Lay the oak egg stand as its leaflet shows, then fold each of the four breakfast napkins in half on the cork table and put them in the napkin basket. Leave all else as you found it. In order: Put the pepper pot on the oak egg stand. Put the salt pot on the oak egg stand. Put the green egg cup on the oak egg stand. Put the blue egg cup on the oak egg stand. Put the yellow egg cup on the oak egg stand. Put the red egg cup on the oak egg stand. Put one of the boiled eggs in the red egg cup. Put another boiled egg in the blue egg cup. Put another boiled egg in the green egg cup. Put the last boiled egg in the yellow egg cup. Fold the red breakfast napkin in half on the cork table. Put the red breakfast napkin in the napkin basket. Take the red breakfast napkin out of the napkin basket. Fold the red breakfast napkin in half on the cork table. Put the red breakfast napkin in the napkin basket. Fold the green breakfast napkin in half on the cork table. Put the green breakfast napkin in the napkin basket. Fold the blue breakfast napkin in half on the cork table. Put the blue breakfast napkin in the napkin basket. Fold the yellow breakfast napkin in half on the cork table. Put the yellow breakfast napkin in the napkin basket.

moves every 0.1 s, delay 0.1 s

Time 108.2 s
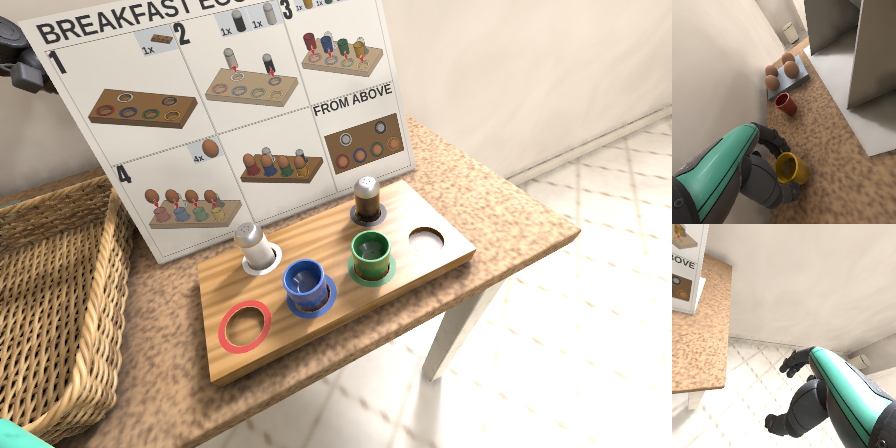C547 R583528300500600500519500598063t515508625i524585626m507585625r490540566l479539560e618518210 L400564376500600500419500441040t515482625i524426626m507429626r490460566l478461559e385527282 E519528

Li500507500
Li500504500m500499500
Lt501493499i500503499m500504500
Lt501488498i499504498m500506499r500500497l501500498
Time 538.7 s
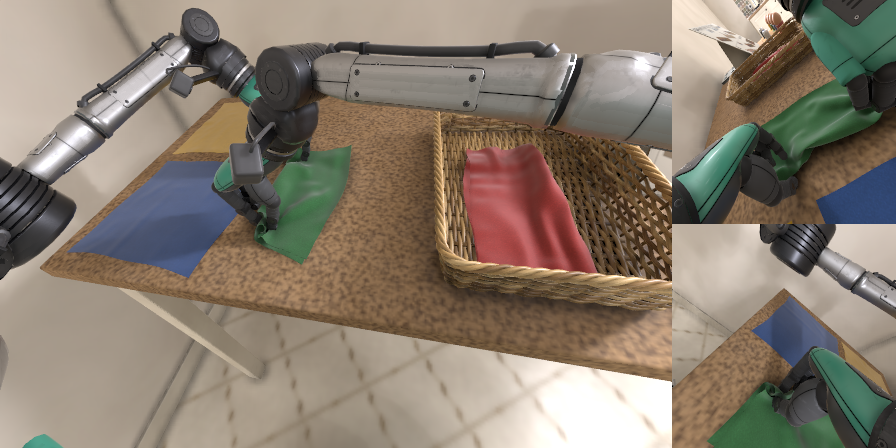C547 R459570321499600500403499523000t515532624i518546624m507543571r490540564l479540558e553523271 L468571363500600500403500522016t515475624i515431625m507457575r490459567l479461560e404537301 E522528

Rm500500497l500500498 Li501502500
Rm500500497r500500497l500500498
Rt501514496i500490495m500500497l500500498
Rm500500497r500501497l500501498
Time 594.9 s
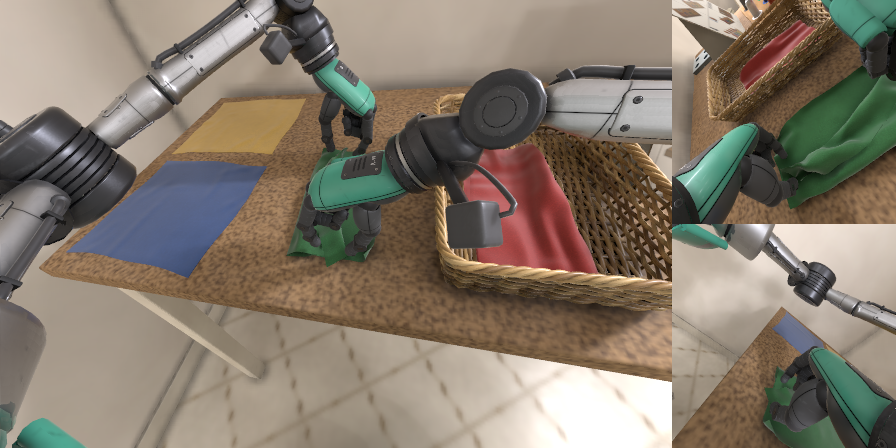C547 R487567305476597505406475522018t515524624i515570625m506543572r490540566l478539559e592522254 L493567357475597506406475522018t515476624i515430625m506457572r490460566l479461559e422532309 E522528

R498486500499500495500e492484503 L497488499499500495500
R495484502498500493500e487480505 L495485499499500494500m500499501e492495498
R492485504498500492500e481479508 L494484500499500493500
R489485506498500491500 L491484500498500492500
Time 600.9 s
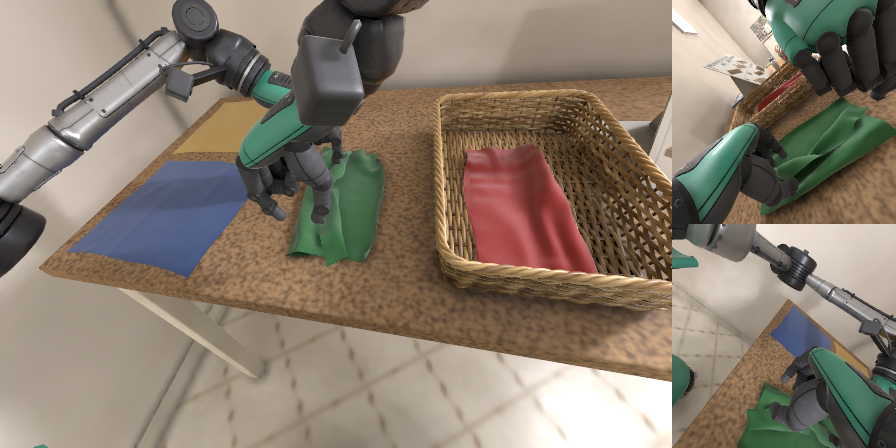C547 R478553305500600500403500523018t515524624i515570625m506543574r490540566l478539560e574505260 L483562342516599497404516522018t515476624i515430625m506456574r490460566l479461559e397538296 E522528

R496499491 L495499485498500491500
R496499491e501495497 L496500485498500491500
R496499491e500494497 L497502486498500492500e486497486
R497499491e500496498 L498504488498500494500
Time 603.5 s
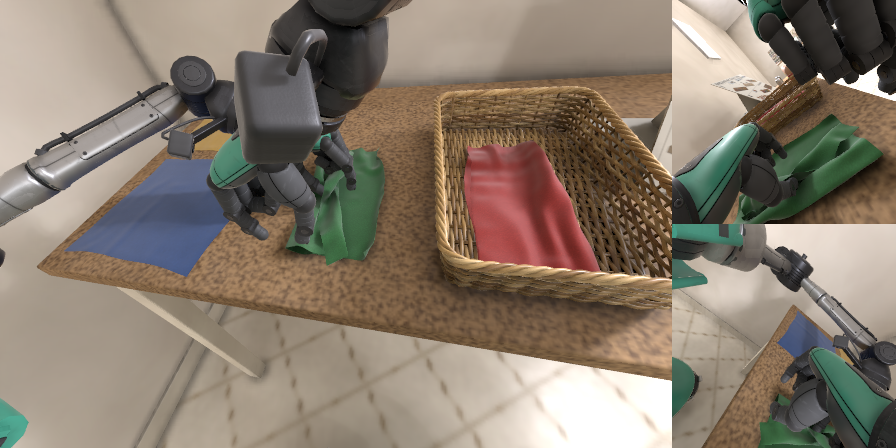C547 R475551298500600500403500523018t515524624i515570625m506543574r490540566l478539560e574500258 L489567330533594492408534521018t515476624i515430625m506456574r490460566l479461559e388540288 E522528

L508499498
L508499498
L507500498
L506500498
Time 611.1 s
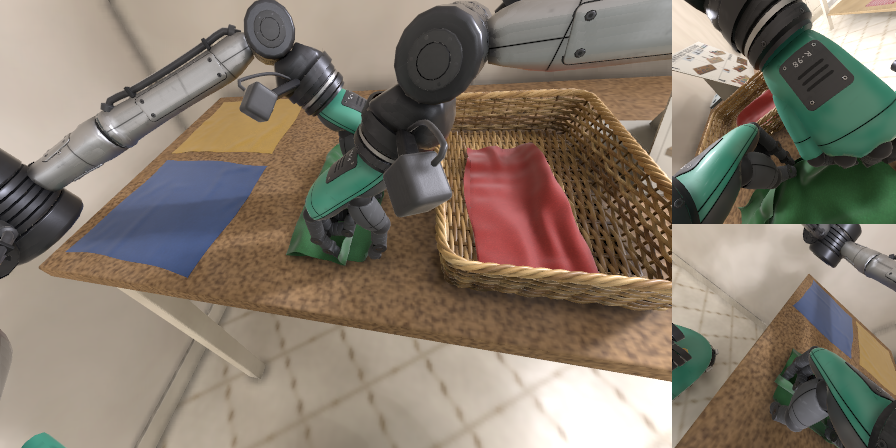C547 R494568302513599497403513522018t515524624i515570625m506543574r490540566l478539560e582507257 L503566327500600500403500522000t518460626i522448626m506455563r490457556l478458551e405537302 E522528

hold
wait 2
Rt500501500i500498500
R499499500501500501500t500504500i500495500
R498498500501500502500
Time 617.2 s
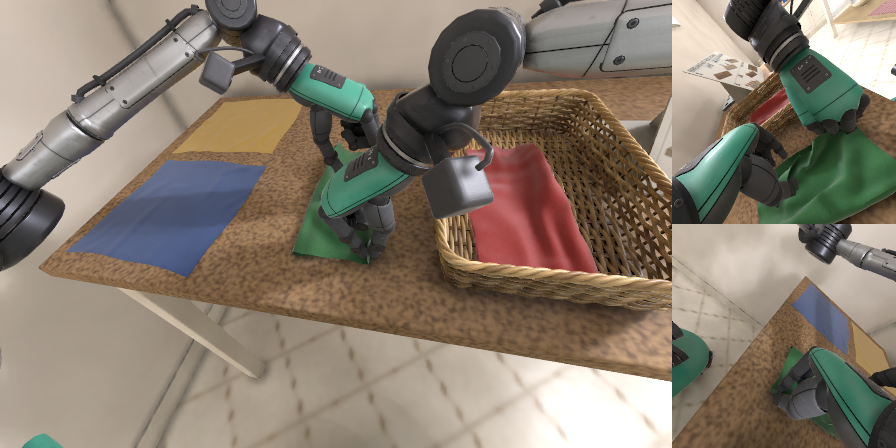C547 R497568302509600498403509522000t515537625i517550625m506545563r490543556l478542551e586509255 L496559333507600499403507522018t515477625i515430625m506457574r490460566l478461560e402536300 E522528

L494499511500500497500
L495500508500500498500
L496499506
L498499503500500499500
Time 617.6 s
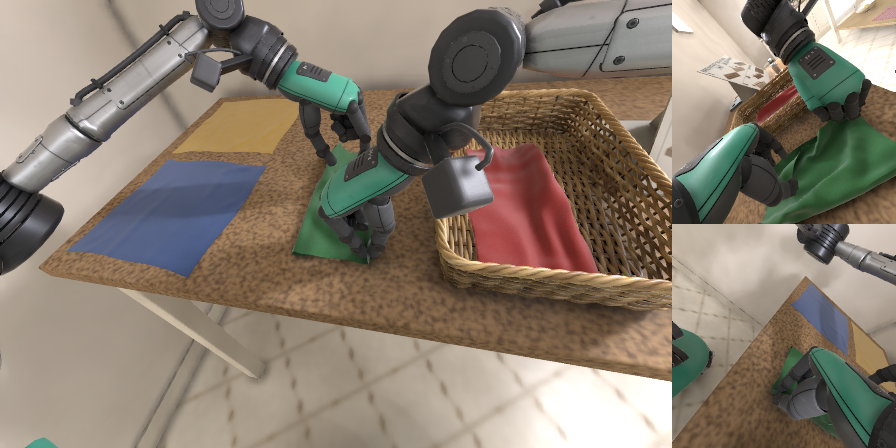C547 R497568302509600498403509522000t515537625i517550625m506545563r490543556l478542551e586509255 L493559338513599497403513522018t515477625i515430625m506457574r490460566l478461560e401537299 E522528

hold
hold
hold
L501500502
L501500505
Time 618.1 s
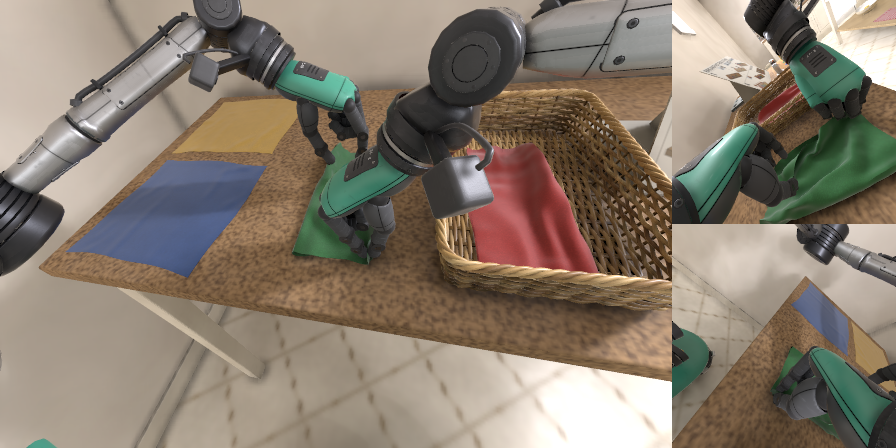C547 R497568302509600498403509522000t515537625i517550625m506545563r490543556l478542551e586509255 L493559339514599497404514522018t515477625i515430625m506457574r490460566l478461560e401537299 E522528

L502501508
L503501511
L503501514
L503501514
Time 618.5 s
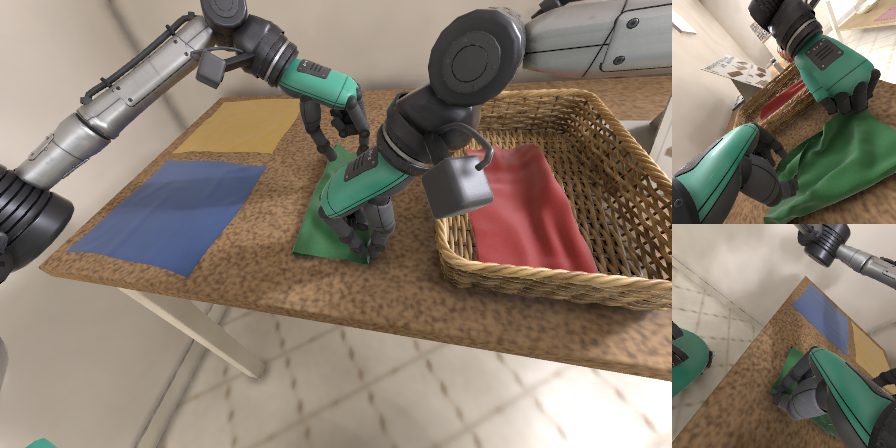C547 R497568302509600498403509522000t515537625i517550625m506545563r490543556l478542551e586509255 L494559343514599497403514522018t515477625i515430625m506457574r490460566l478461560e403538301 E522528

L503502513e509497505
L503502511
L502500508
L501500506
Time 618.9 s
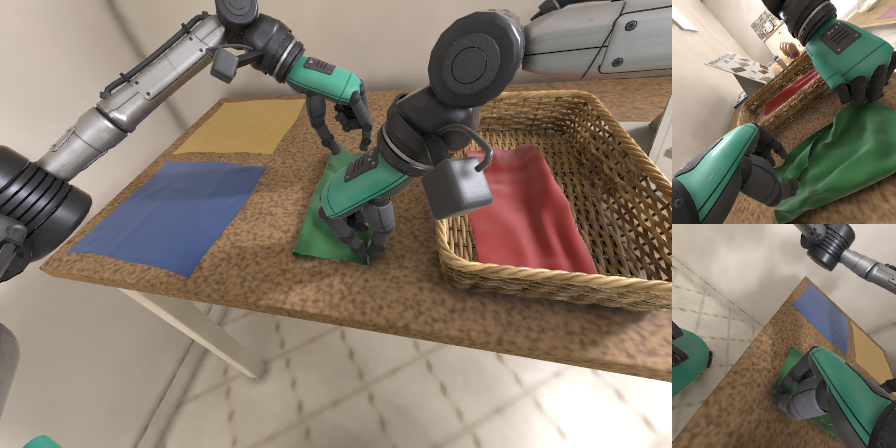C547 R497568303509600498403509522000t515537625i517550625m506545563r490543556l478542551e586509255 L495561348514599497404514522018t515477625i515430625m506457574r490460566l478461560e408537303 E522528

hold
hold
hold
L500501500500498499500
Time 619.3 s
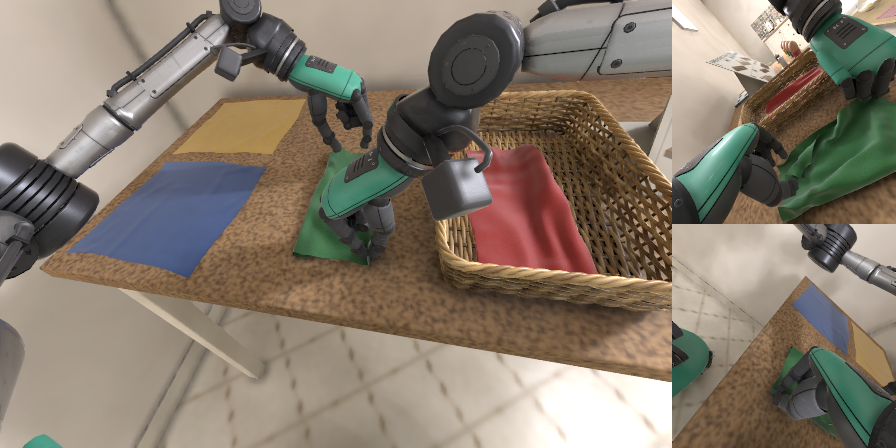C547 R497569303509600498403509522000t515537625i517550625m506545563r490543556l478542551e586509255 L496561350514599497404514522018t515477625i515430625m506457574r490460566l478461560e409537304 E522528

L500502500500495498500
L500504500500492496500
L500505500500490494500
L500506500499489494500
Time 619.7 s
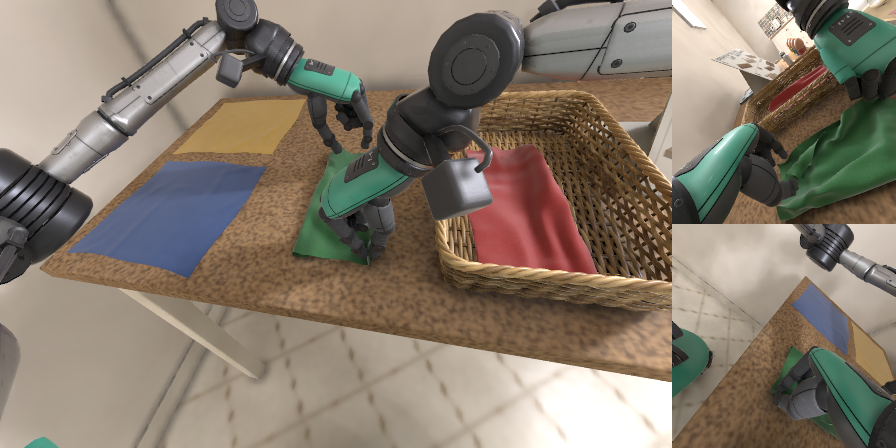C547 R497568303509600498403509522000t515537625i517550625m506545563r490543556l478542551e586509255 L496562350517599498403517516018t515477625i515430625m506457574r490460566l478461560e406538302 E522528

L500506500499488493500
L500506500500488493500
L500505500500490495500
L500504500500492496500
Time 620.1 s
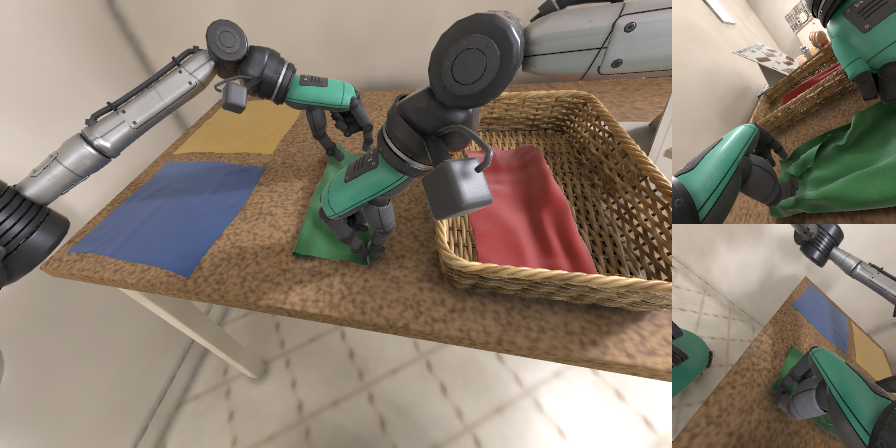C547 R497568303509600498403509522000t515537625i517550625m506545563r490543556l478542551e586509255 L496564350527596501404527499018t515477625i515430625m506457574r490460566l478461560e399541298 E522528

L500503500500494497500
hold
hold
hold
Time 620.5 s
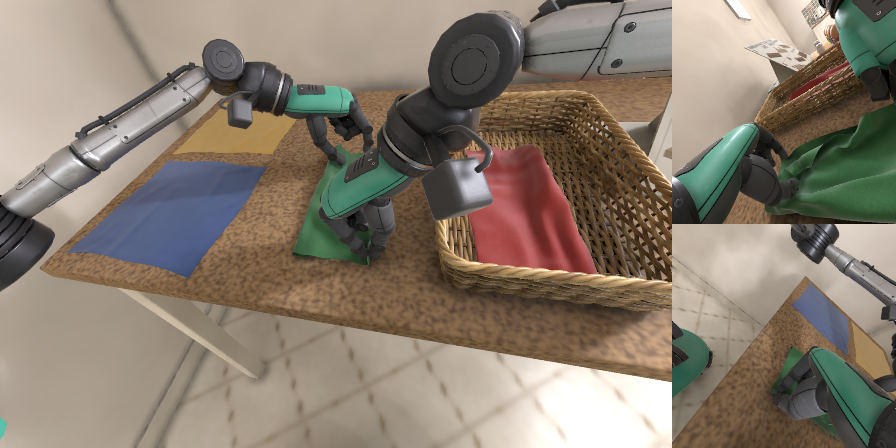C547 R497568303509600498403509522000t515537625i517550625m506545563r490543556l478542551e586509255 L497566351530595503405531490018t515477625i515430625m506457574r490460566l478461560e396541295 E522528

L500499498
L500499497
L500498495
L501497494
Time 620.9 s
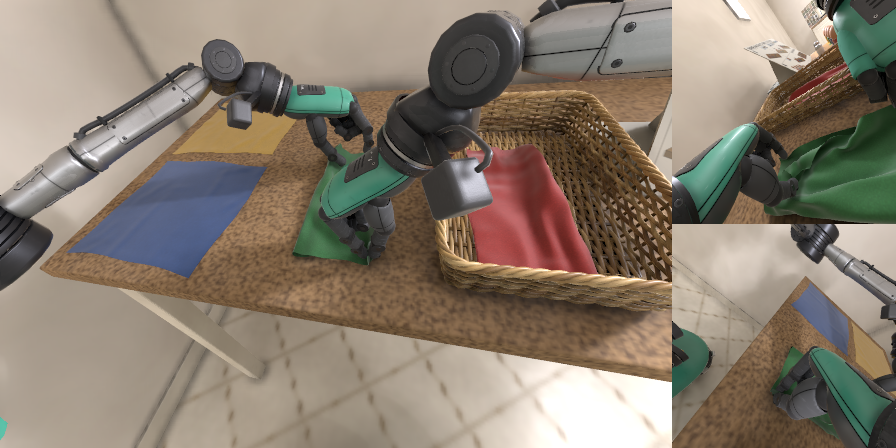C547 R497568303509600498403509522000t515537625i517550625m506545563r490543556l478542551e586509255 L497566350530595503405531490018t515477625i515430625m506457574r490460566l478461560e396541295 E522528

L501497492
L501497491
L501498491
L501499491
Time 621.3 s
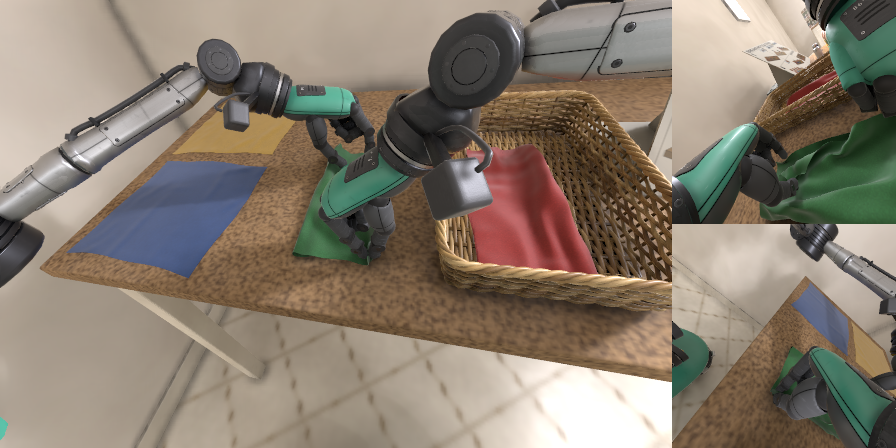C547 R497568303509600498403509522000t515537625i517550625m506545563r490543556l478542551e586509255 L497565346530595503405531490018t515477625i515430625m506457574r490460566l478461560e395541294 E522528

L502501492
L502502492
L502503492
L503503492
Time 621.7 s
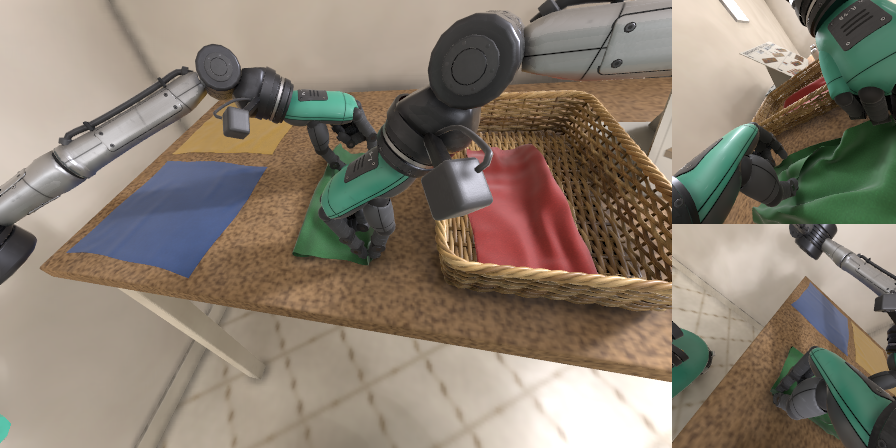C547 R497568303509600498403509522000t515537625i517550625m506545563r490543556l478542551e586509255 L498565343530595503405531490018t515477625i515430625m506457574r490460566l478461560e393540293 E522528

L504504493
L504504494
L505505497
L506505499
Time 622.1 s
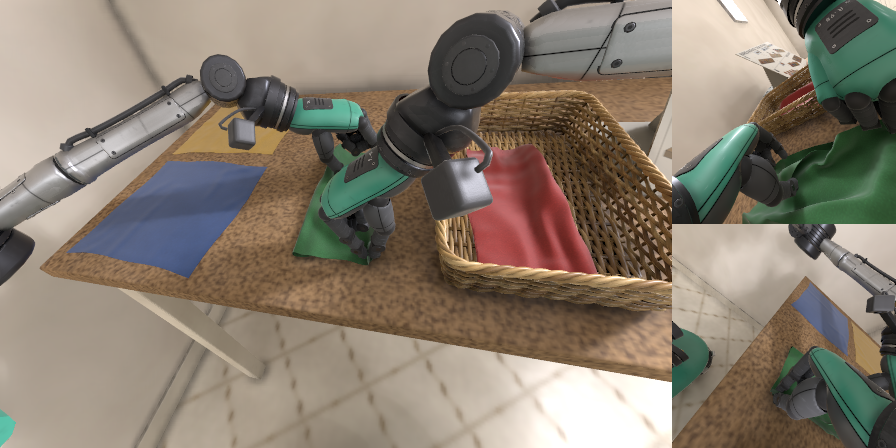C547 R497568303509600498403509522000t515537625i517550625m506545563r490543556l478542551e586509255 L499567340530595503405531490018t515477625i515430625m506457574r490460566l478461560e393541292 E522528

L508503500e503498504
L509501500
L509499500
L509499501
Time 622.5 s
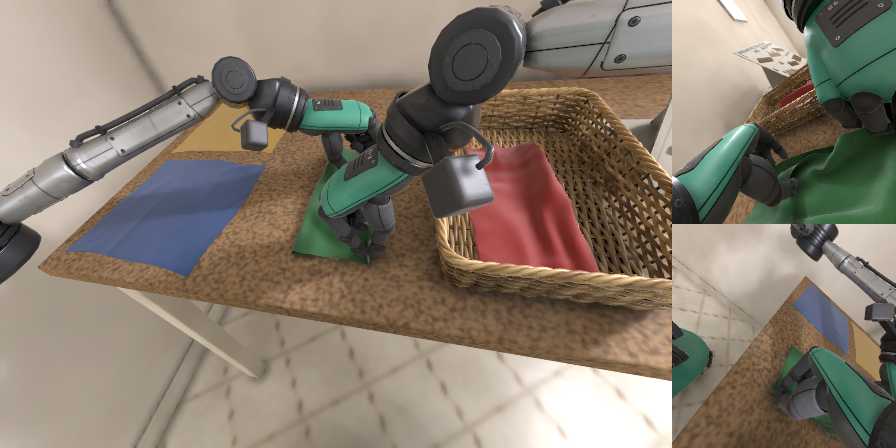C547 R497568302509600498403509522000t515537625i517550625m506545563r490543556l478542551e586509255 L503568340530595503405531490018t515477625i515430625m506457574r490460566l478461560e394540294 E522528

L508498501
L508498501
L507498502
L506499501
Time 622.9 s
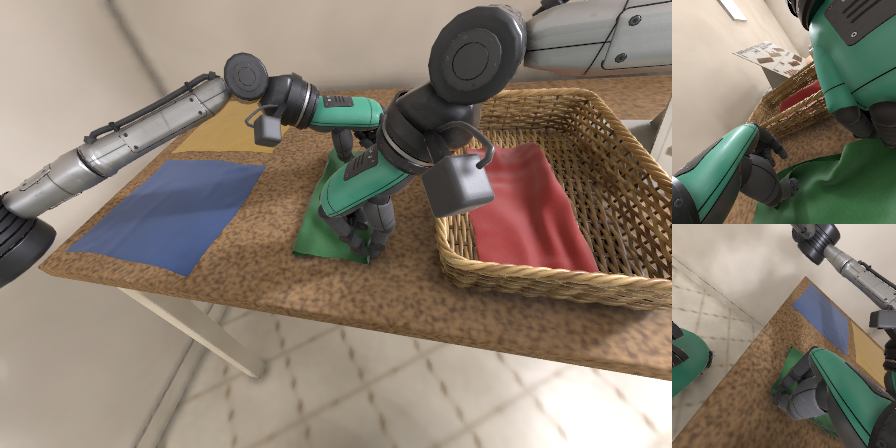C547 R497568302509600498403509522000t515537625i517550625m506545563r490543556l478542551e586509255 L506567341530595503405530490018t515477625i515430625m506457574r490460566l478461560e397540296 E522528

L505499501
L503499501
L502499500
hold
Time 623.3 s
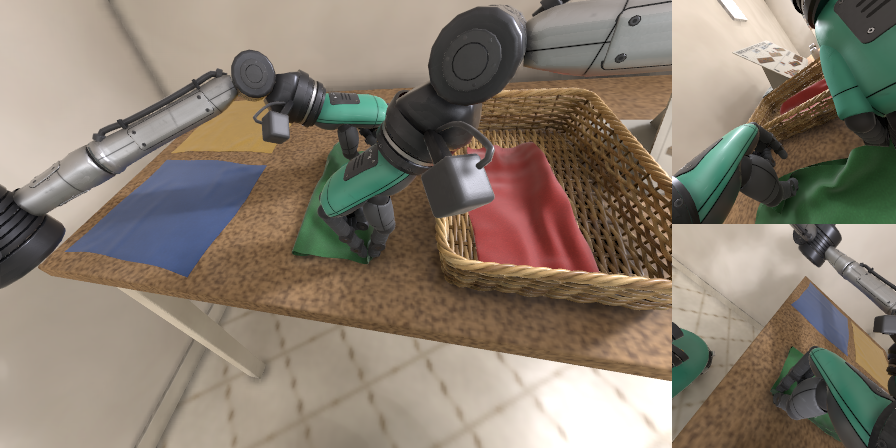C547 R497568302509600498403509522000t515537625i517550625m506545563r490543556l478542551e586509255 L508567341530595503405530490018t515477625i515430625m506457574r490460566l478461560e399541297 E522528

hold
hold
L499500499500499500500
L497500499500498501500
L496499498500498502500
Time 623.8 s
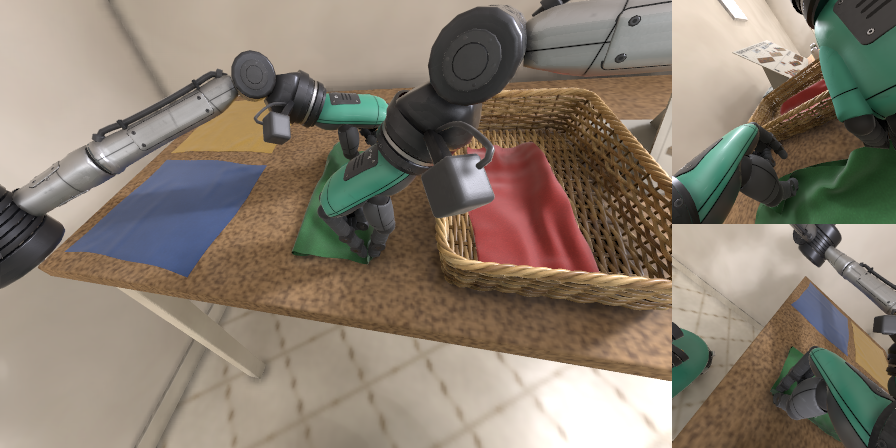C547 R497568302509600498403509522000t515537625i517550625m506545563r490543556l478542551e586509255 L508567341530595504405530489018t515477625i515430625m506457574r490460566l478461560e399541297 E522528

L496498498500497503500
L495499499499495505500
L494499500499494506500
L495499501499493506500
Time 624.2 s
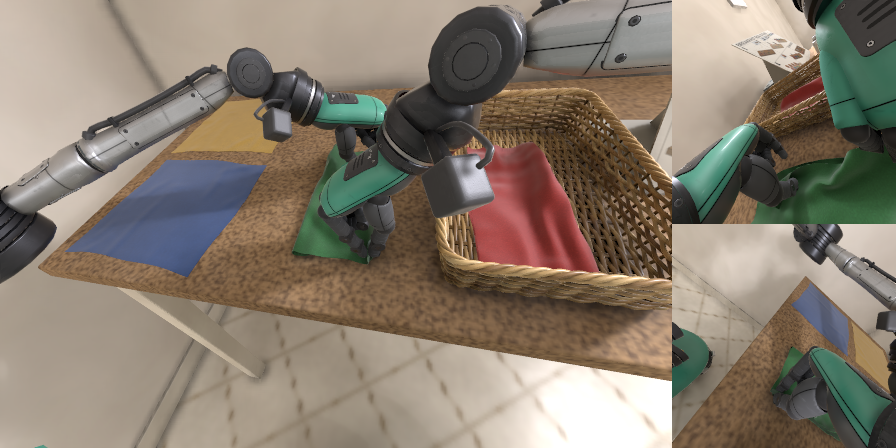C547 R497568302509600498403509522000t515537625i517550625m506545563r490543556l478542551e586509255 L506567341524597505405525483018t515477625i515430625m506457574r490460566l478461560e398539297 E522528

L496499501499494505500
L497500501499496503500
L498500501499497502500
hold
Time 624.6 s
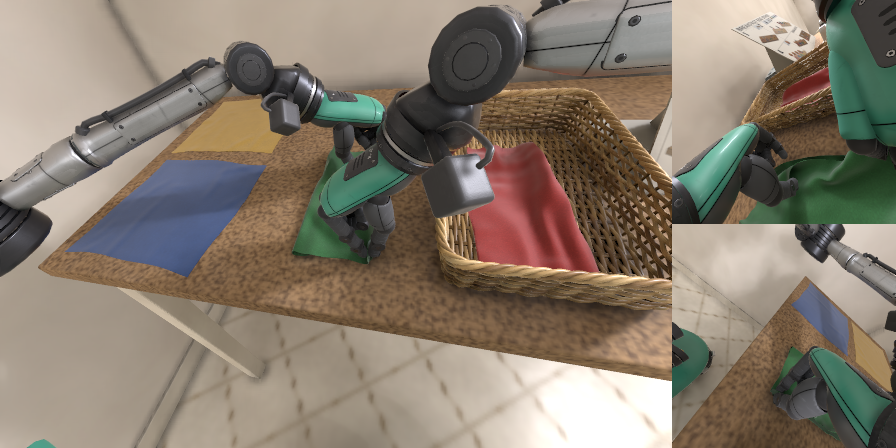C547 R497568302509600498403509522000t515537625i517550625m506545563r490543556l478542551e586509255 L504567341518598505405519475018t515477625i515430625m506457574r490460566l478461560e398538297 E522528

hold
hold
L501500499500499501500
L502501499
L504503500500498500500
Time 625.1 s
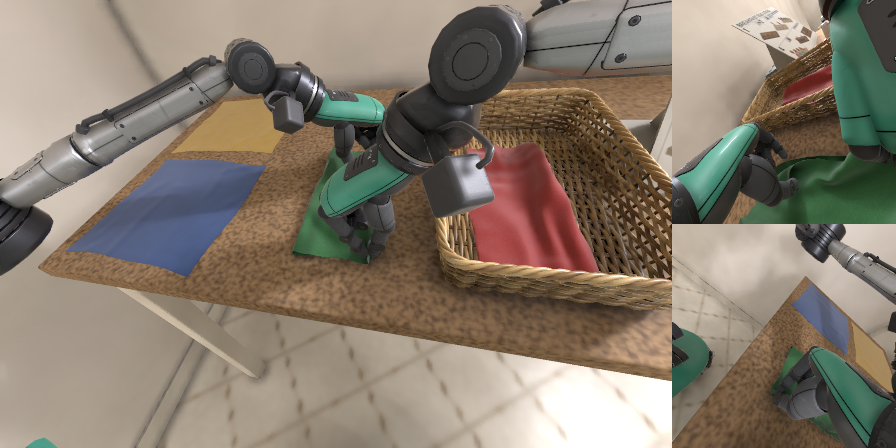C547 R497568302509600498403509522000t515537625i517550625m506545563r490543556l478542551e586509255 L504567341516599505405517474018t515477625i515430625m506457574r490460566l478461560e398537297 E522528

L504503501
L503502504500498500500
L502501506
L502500507
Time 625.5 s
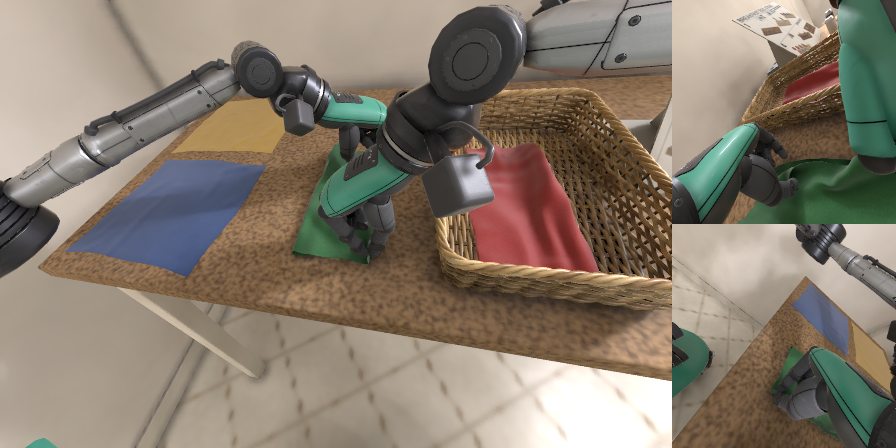C547 R497568302509600498403509522000t515537625i517550625m506545563r490543556l478542551e586509255 L505568343516599505406517471018t515477625i515430625m506457574r490460566l478461560e399538298 E522528

L501500507
L501499508
L501499508
L501499508
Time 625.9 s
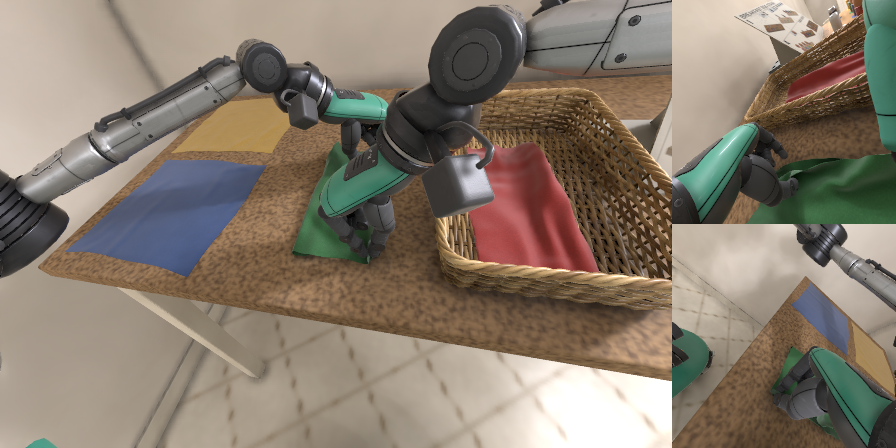C547 R497568302509600498403509522000t515537625i517550625m506545563r490543556l478542551e586509255 L506568346516599505406517471018t515477625i515430625m506457574r490460566l478461560e401538299 E522528

L502499507
L502499507
L502499507
L501499506
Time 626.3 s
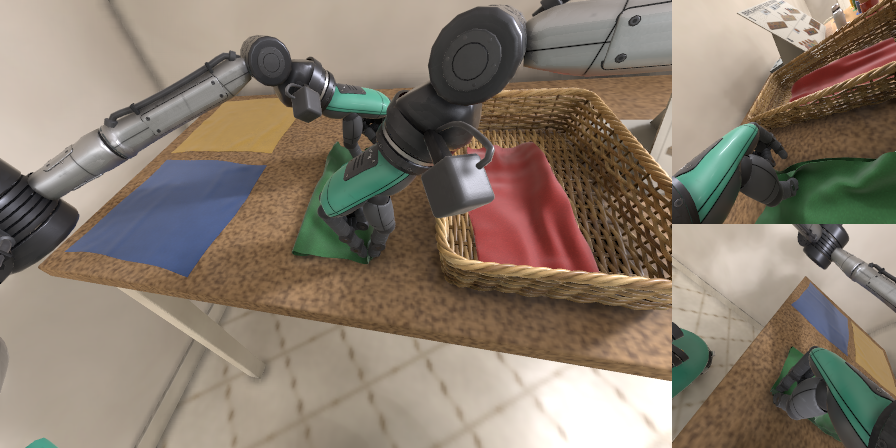C547 R497568302509600498403509522000t515537625i517550625m506545563r490543556l478542551e586509255 L507568349516599505406517471018t515477625i515430625m506457574r490460566l478461560e403539300 E522528

L501499505
L501499504
L501499503
hold
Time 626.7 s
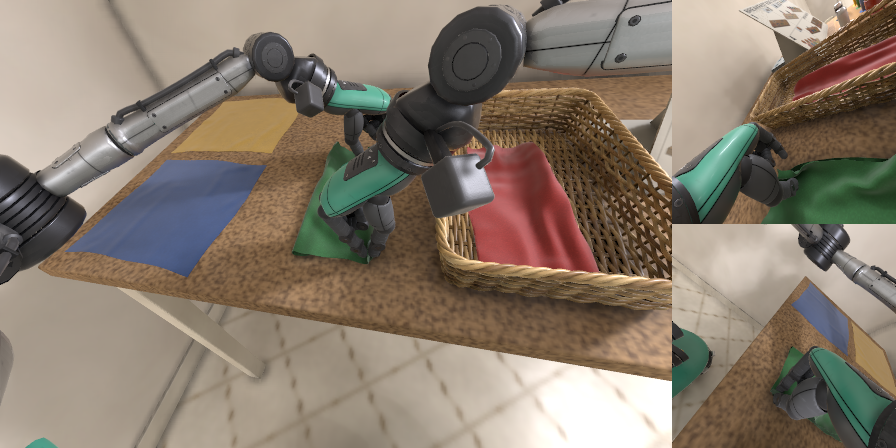C547 R497568302509600498403509522000t515537625i517550625m506545563r490543556l478542551e586509255 L507568351516599505406517471018t515477625i515430625m506457574r490460566l478461560e405539301 E522528

hold
hold
R501499499499500498500t501514496i502488496r500500501 L500500500501500499500t500494500i500504500
R503499499499500496500t501507497i501497498m500499504r500500503l500500502e496493500 L500500500501500498500
R503498500499500495500t500499499i499508501m500500506r500498507l501497505e494490500 L500500501i500504500
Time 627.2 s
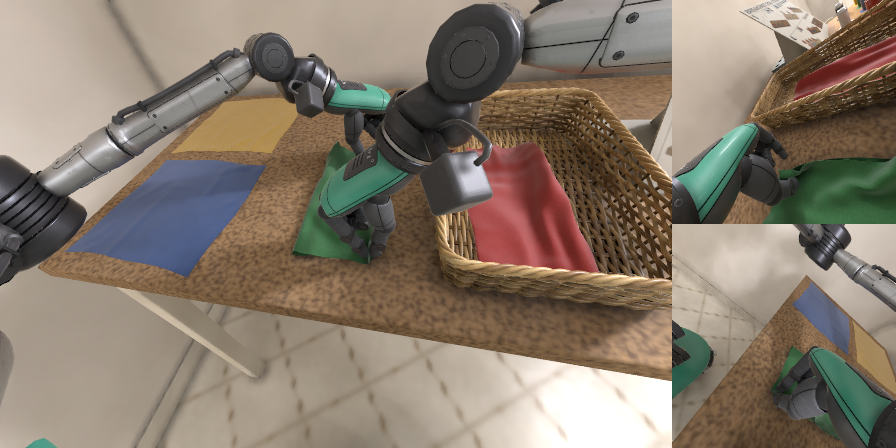C547 R497568302511599497403511522000t515537625i517549625m506545563r490543556l478542551e585508255 L508568352517598506406518471015t515474625i515432625m506457574r490460566l478461560e405539301 E522528

R503498500499500495500t500497500i498515502m500498508r500497508l501496506 L500499501501500498500t500499500
R503499499499500496500t500497500i497517502m500499507r500498506l501498506 L501500500t501493498i501506498l501499499
R502500499499500495500i498513501m500500505r500499503 L501501501500500498500t500498500i500501500l501500500
R501499500499500495500i499506500r500500502 L502500501500500498500t500496499i500503499
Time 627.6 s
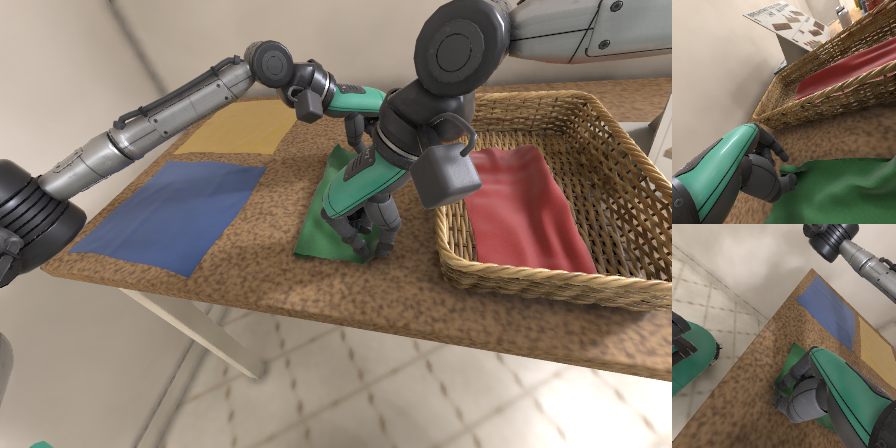C547 R499568302517599496404517522001t515534625i516558627m506543571r490540564l479538557e583506255 L508569352520598506406521471009t515470624i516435625m506457574r490460566l479461560e404540301 E522528

R500499500499500495500i500504499 L502499502501500498500t501491497i501509498m500500498r500500498l500500498
R500499500499500495500i500503499 L503499502501500498500t499502501i499499501m500500501r500500501l499500500
R501499500499500495500i500502499 L504500502t499500500i500499500m500500501r500500501
R502499500499500496500i500498499 L504500502t500496499i500503499m500500498r500499499l500500499
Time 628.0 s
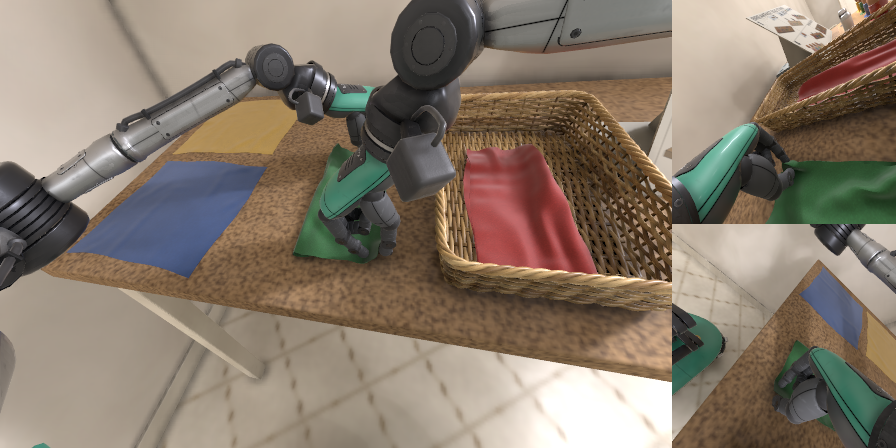C547 R499568302524597494406525522005t515533625i515562627m506544574r490540566l479539559e580504256 L509569353523597507407524472000t516463623i516442624m507457573r490460565l479461559e405540301 E522528

R502500499499500496500i500498499 L505500502t501491498i501508498r500500497l501499497
R502501499499500495500 L505500502t501494499i501505499
R502501499499500495500 L505500502t500499500i500499500m500500497r500500497l501499497
R503501499499500496500 L504500502t500502501i500498501m500500497r500500497
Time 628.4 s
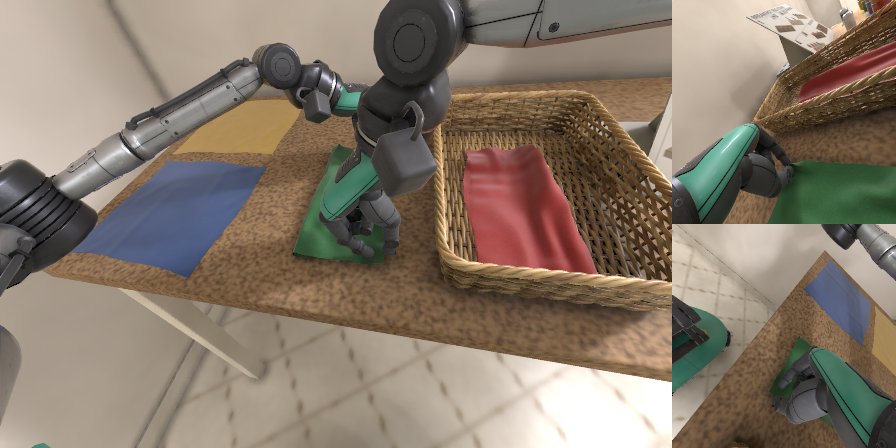C547 R500568302531595493408532521004t515533625i515560626m506544574r490540566l479539559e577503257 L511569354523597507407524472000t516460622i517444623m507457571r490460563l479460557e407541302 E522528

R504501499499500496500 L503500502t499503501i499497501m500500497l500500498
R504500499 L503499501t499503501i499497501r500499498
R502500499500500498500 L502499501m500499500r500499500l500500501
R501500499 Lt500507501i499495501m500502504r500502503l501502503
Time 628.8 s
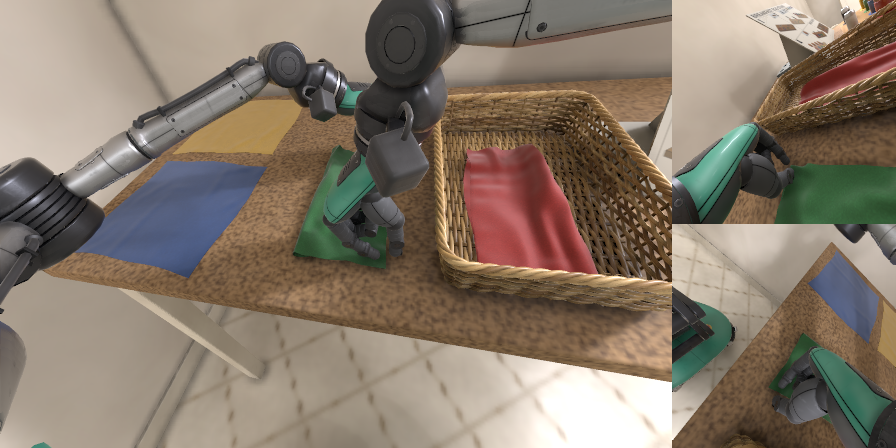C547 R502568302536593491409537521004t515533625i515560626m506544574r490540566l479539559e576502258 L513569355523597507407524472000t515462623i516441624m507457568r490459560l479460554e408541303 E522528

Lt500507501
Lm500501504r500501503l500501503
hold
Lr500499501
R500499500t500498500i500502500 Lt500503500i500497500m499499501r500499501l500499501
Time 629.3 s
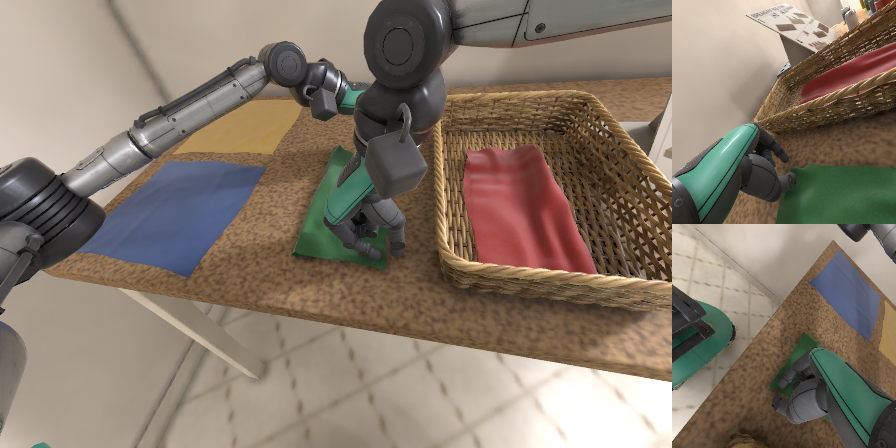C547 R502568302536593492410537521004t515533625i515560626m506544574r490540566l479539559e576502258 L513569355523597507407524472007t515469624i515437625m507458573r491461564l479462558e408541303 E522528

R499496500500500501500t500492500i499508500 L499496499500501500500t500507500i500494500r500499501
R498492500500500502500t500491500i499509500 L498492499500502501500m500499501r500499501
R497487501501500503500e501495497 L496487500500504501500
R495484502501500503500 L494485500500505502500
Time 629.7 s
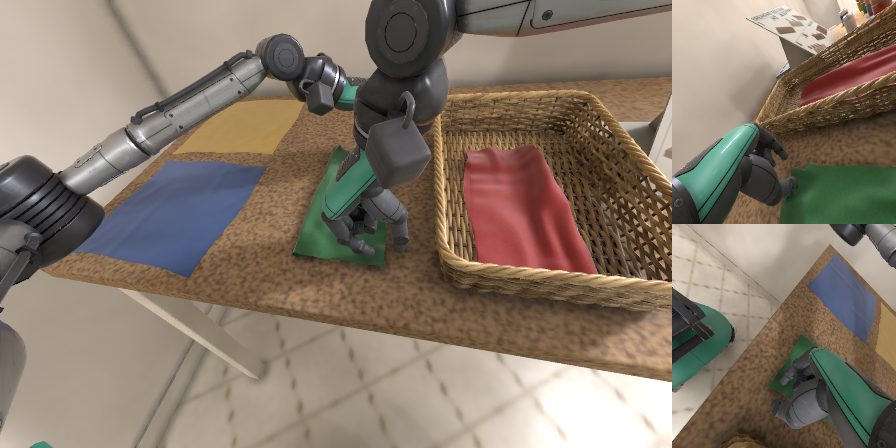C547 R502566302535593492409536521015t515525625i515568626m506544574r490540566l479539559e576502257 L512567355522597506406523474016t515475624i515431625m506457574r491460565l479461559e408540303 E522528

R491484503501500505500 L491485500500505502500
R487486505501500506500i500501500 L488486500499506502500
R484490507502500507500 L485489501499509504500
R481493507502500508500 L484492501500511505500
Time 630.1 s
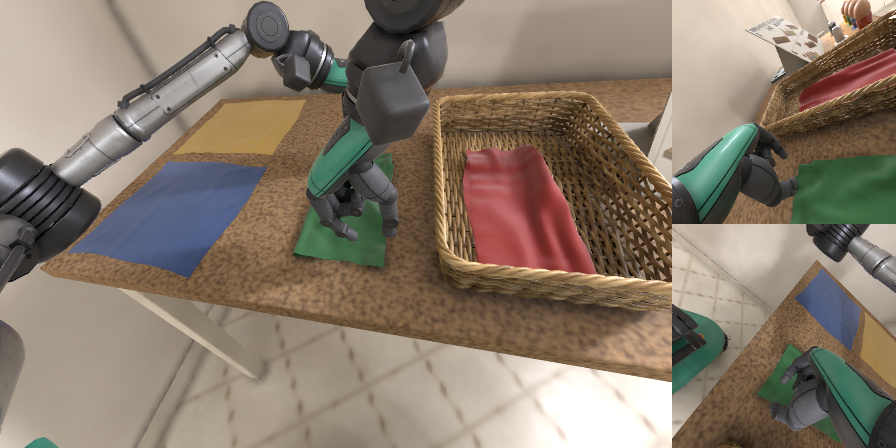C547 R497560304527596494407528522018t515524625i515570626m506544574r490540566l479539559e576501257 L508561355520598504404520482017t515476624i515431625m507457574r491460566l479461559e409539304 E522528

R480494507502500508500 L483493500500511506500e502492502
R480493508502500508500e494503504 L481493500500511506500
R480494507502500507500e493502504 L479493501500511505500
R480494508501500507500e491504506 L479494501500511505500
